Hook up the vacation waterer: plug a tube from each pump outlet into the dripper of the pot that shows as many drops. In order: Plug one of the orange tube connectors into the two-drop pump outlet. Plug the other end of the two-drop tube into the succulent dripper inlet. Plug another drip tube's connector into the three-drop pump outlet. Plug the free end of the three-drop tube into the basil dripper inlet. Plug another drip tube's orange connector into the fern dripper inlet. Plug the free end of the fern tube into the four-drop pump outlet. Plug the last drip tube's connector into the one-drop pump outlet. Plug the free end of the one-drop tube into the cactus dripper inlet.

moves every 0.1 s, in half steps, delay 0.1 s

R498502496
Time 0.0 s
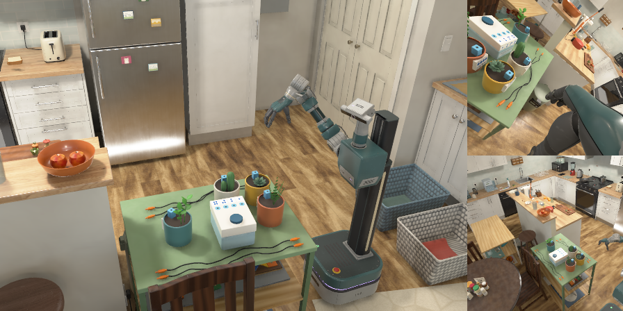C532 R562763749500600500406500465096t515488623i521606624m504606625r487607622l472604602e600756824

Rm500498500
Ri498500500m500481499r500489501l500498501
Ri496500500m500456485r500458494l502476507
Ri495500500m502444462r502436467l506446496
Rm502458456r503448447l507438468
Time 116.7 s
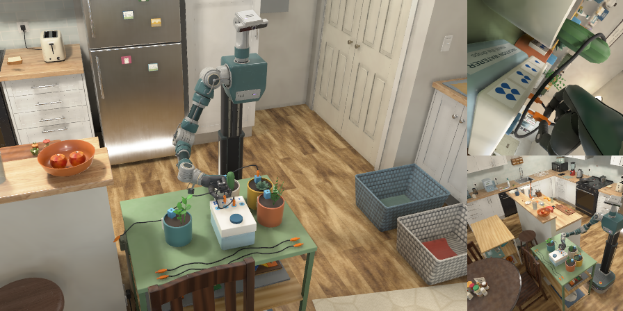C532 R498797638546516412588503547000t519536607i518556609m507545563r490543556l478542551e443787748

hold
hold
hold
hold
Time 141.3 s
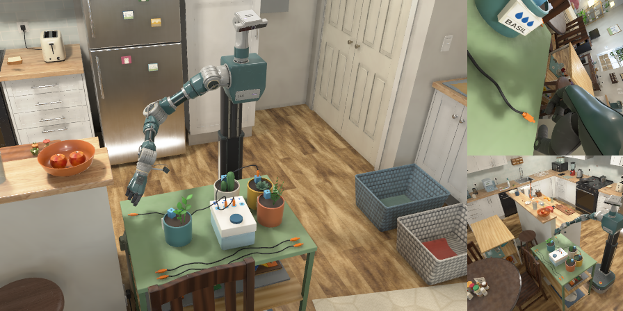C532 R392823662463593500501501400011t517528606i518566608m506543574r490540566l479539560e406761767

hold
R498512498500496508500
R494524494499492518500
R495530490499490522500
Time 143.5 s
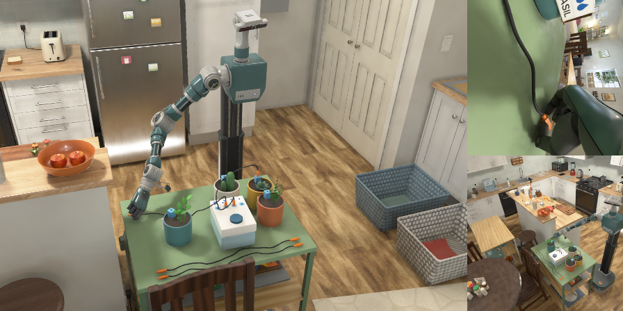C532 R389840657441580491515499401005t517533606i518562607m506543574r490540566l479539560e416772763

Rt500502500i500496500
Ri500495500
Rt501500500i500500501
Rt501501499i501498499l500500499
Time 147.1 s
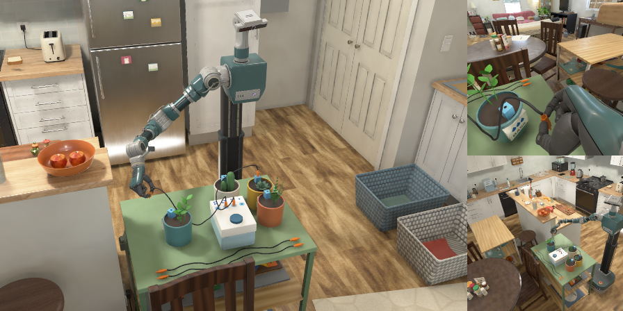C532 R418795640559576473458500409002t518535607i518558608m506546562r490543556l478542550e414769757

R539456484486514471500
R533464486487512475500
R529476490489510479500
R523488491489508483500
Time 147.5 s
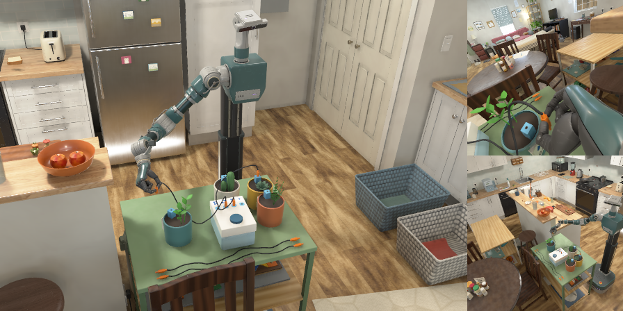C532 R425787637568562461451500413002t518535607i518558608m506546562r490543556l478542550e418773757

R514506497493506490500
R508520500496504494500
R504516502498502496500
R502504502498500498500
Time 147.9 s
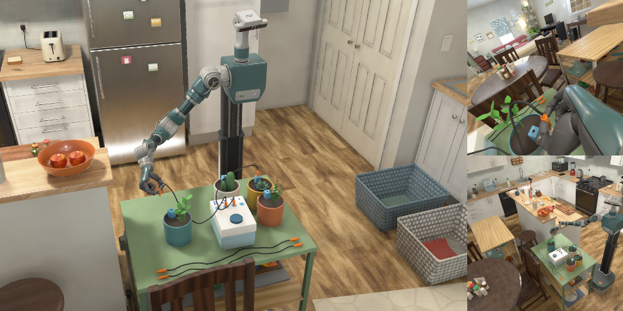C532 R428789635571554456447500415002t518535607i518558608m506546562r490543556l478542550e422777758

hold
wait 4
R502496504
Rt501515491m500500501l500500501
hold
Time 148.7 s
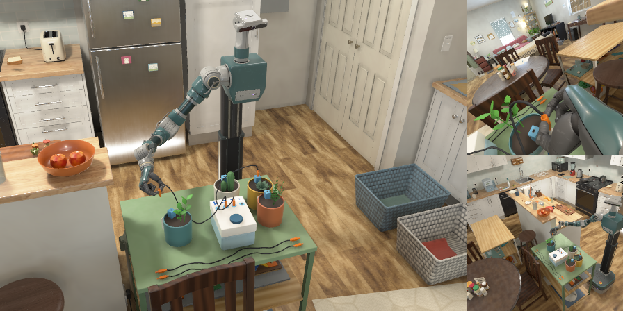C532 R428789635572554456447500415002t518535607i518558608m506546562r490543556l478542550e422777758

hold
hold
hold
R521502491498500502500
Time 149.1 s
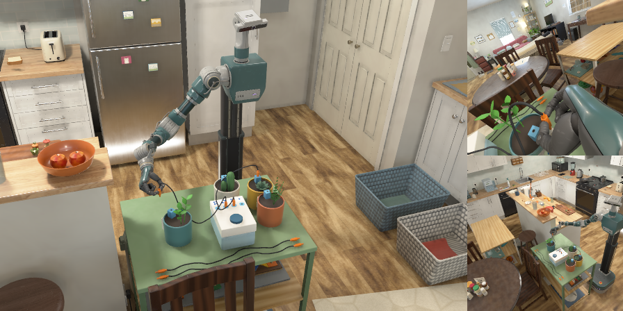C532 R428789635572554456447500415002t517535607i518558608m506546563r490543556l478542551e422777758

R539506478496500502500
R548508473494500502500
R543510474494500502500
R533518482496500502500
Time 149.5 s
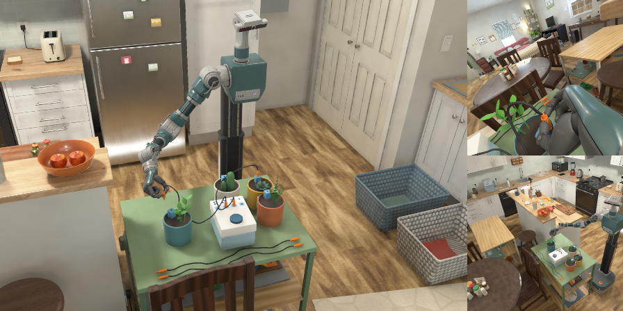C532 R434790631571554454448497415002t517535607i518558608m506546563r490543556l478542551e426779755

R523522489
R512522497
R506518500
R502512504
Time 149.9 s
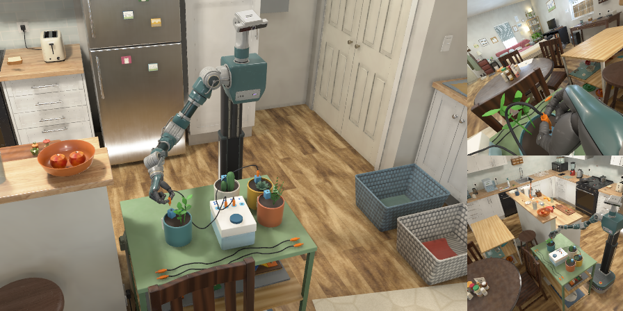C532 R439796627571554454448495415002t517535607i518558608m506546563r490543556l478542551e430781752

hold
hold
hold
hold
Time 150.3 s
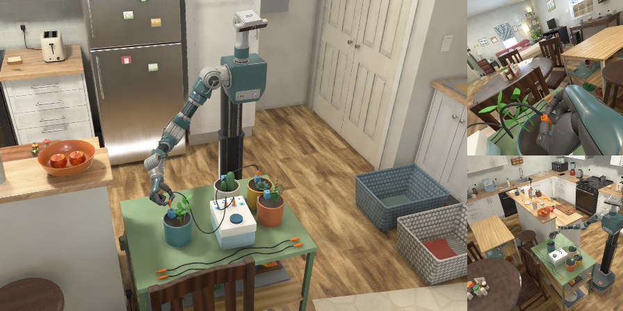C532 R439797627571553454448495415002t517535607i518558608m506546563r490543556l478542551e430781753

hold
hold
hold
hold
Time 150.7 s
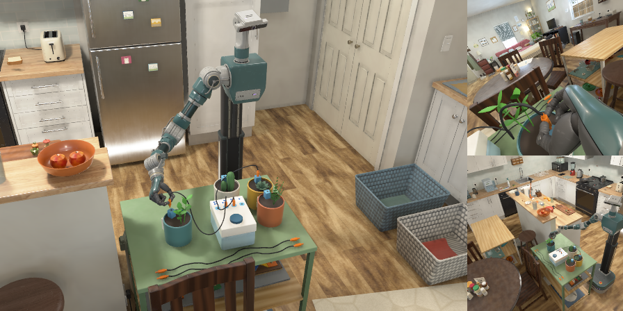C532 R439797627571553454448495415002t517535607i518558608m506546563r490543556l478542551e430781753

hold
hold
hold
hold
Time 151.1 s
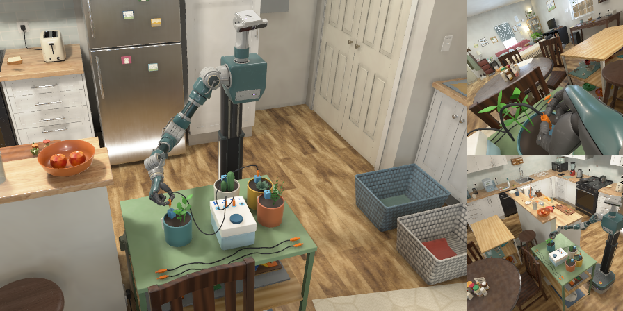C532 R439797627571553454448495415002t517535607i518558608m506546563r490543556l478542551e430781753

hold
R502498502
R504498502500500498500
R506502500
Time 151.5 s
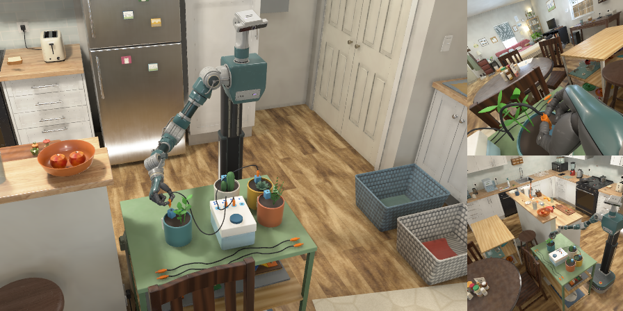C532 R439797627571553454448495415002t517535607i518558608m506546563r490543556l478542551e430781753

R506504498
R506504496
R506504496
R506504498
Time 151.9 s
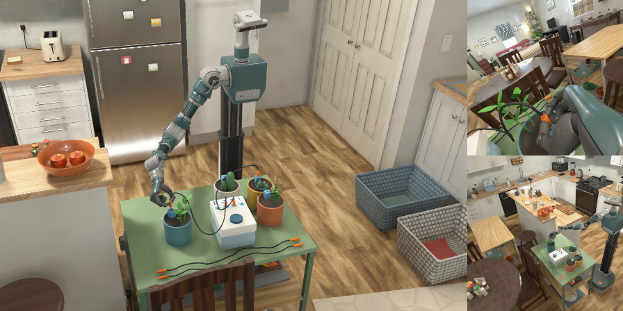C532 R440798626571553454448496415002t517535607i518558608m506546563r490543556l478542551e431782751

R506502500
R504504502498500502500
R502506504496500502500
R500508504498500500500
